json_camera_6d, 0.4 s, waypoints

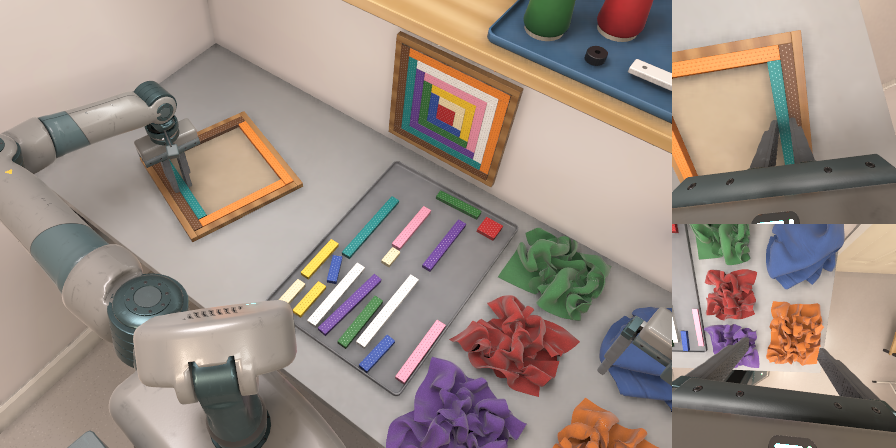R 458 252 912, 1 59 81, 72 56 -41, 128. L -368 -96 1481, 1 58 81, -84 45 -31, 21. Camera 1172, -1 -59 -81
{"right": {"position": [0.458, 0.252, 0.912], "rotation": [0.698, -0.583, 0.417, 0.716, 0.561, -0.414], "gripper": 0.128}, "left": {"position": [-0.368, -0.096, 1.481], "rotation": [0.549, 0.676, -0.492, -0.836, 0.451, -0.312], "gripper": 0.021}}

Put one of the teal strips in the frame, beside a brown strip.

{"right": {"position": [0.458, 0.252, 0.912], "rotation": [0.697, -0.583, 0.417, 0.717, 0.562, -0.412], "gripper": 0.128}, "left": {"position": [-0.369, -0.096, 1.482], "rotation": [0.549, 0.678, -0.489, -0.836, 0.447, -0.318], "gripper": 0.036}}
